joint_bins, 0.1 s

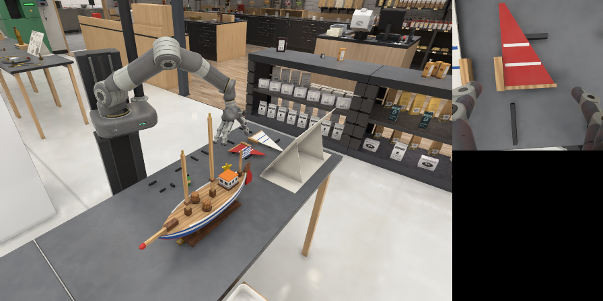R joints -31 55 54 100 126 -69 36, 335 539 80, 27 5 -96, 19 -98 0, 142, tips 0 -84 176, 30 124 157, 0 81 178, -30 124 157. Torso joints 815. Base. Camera 1353 -191 776, -71 46 -53, 54 84 1

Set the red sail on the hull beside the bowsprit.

127 131 126 128 124 131 130 238 128 128 128 128 128 128 128 128 128 128 128 128 128 128 128 128
